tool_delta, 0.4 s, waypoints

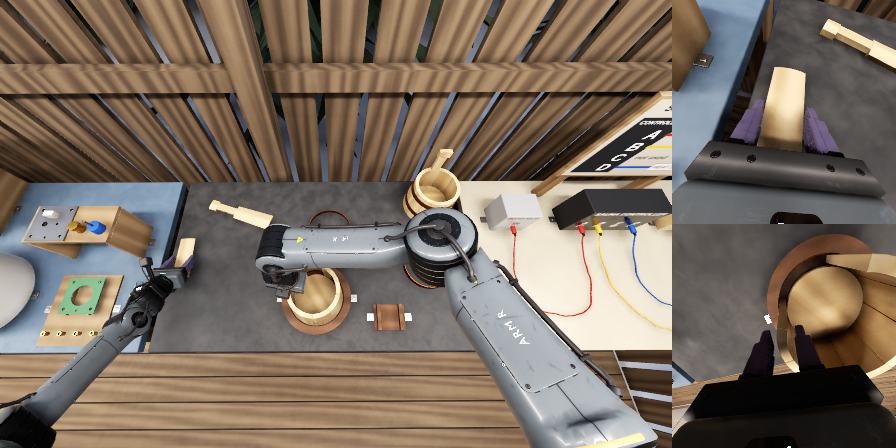R -131 763 144, -7 100 0, 98 7 -17, 32. L -531 889 258, -3 63 77, 100 0 4, 55. Base. Head 0 66. Camera 1708, 0 91 41, 100 0 0

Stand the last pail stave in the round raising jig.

R499499483 L518509482496502502490 B500500500
